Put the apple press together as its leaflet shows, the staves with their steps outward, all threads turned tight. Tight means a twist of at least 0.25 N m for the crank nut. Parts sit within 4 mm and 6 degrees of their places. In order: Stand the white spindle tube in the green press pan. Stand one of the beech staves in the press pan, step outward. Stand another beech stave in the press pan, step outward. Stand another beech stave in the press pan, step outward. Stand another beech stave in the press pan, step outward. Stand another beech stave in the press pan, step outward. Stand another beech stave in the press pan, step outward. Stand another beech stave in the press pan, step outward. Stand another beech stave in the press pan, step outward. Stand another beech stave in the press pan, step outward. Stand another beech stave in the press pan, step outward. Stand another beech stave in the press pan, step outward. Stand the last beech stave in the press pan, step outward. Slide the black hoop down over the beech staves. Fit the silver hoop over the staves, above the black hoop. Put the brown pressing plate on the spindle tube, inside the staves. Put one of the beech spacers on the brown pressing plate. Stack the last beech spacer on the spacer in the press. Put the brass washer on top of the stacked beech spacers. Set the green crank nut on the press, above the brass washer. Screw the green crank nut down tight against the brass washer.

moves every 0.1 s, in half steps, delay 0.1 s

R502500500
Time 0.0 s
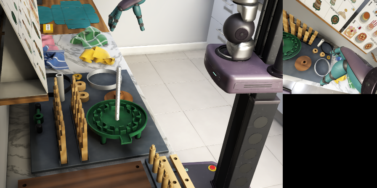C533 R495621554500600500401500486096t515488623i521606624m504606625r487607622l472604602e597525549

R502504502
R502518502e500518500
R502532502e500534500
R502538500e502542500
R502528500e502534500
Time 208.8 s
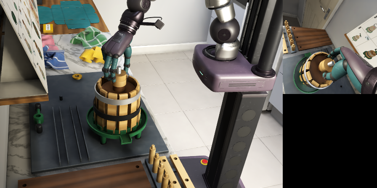C533 R491634488501600499441500419061t515508625i524584625m506583626r490540562l479538556e557539568

R502444502
R499454506r500500502l500500502
R485484530
R470516558r500500501e480512533
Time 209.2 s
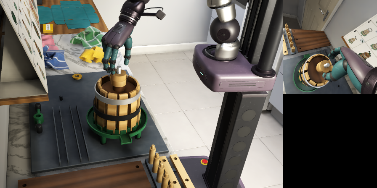C533 R490626488501600499441499419062t515508625i524586625m506586626r490540565l479538558e561537569

R453544589l500501501e465522551
R441558610502502500500e455530563
R435564619e452536571
R435566623e451542575
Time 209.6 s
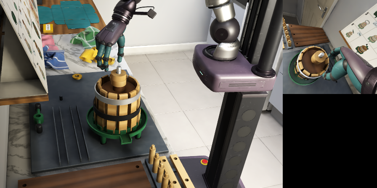C533 R483632501501600499441500419062t515508625i524586625m506586626r490540566l479539559e557540576

R435566623
R435568623
R435568623
R435568623500502500500
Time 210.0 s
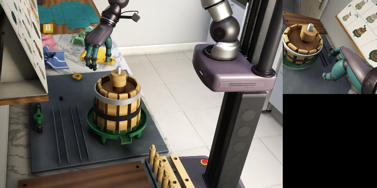C533 R471643522501600500441500419062t515508625i524586625m506586626r490540566l478539560e548548590

R435568623
R435568621
R435568621502502502500
R435568621
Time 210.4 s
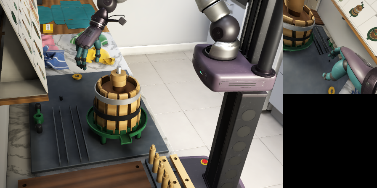C533 R459655543501600499440500420062t515508625i524586625m506586626r490540566l478539560e541560602

R435568619
R436572617
R447584599
R461594575
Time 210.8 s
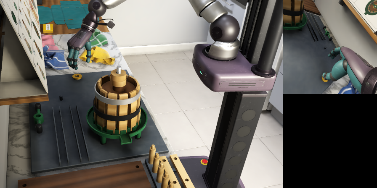C533 R446669566501600500440500420062t515508625i524586625m506586626r490540566l478539560e534579614

R479584543502502500500
R490564521
R497534506
hold
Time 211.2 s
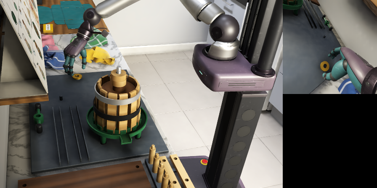C533 R442683574501600500439501421062t515508625i524586625m506586626r490540566l478539560e530588616

hold
R502500498
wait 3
R502498498
R503498496
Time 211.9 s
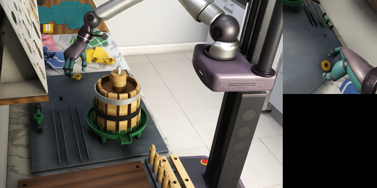C533 R442684574500600500439501421062t515508625i524586625m506586626r490540566l478539560e530588616

hold
hold
hold
R502508498t500504500i500495500m500495500
R500516500
